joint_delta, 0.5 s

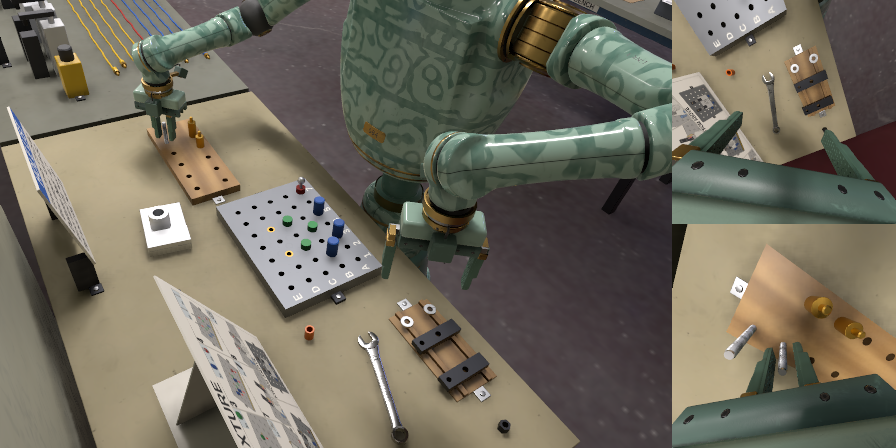R joints 11 47 -11 86 82 -107 5, 385 -466 908, 0 -1 -100, -57 82 -1, 26. L joints 114 66 -124 116 -114 89 -118, 386 332 1106, -1 1 -100, -65 76 1, 110. Torso joints 472. Base. Camera 871 563 1681, -54 -47 -69, -72 68 10

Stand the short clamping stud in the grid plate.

R500499500499498501499474 B500500500
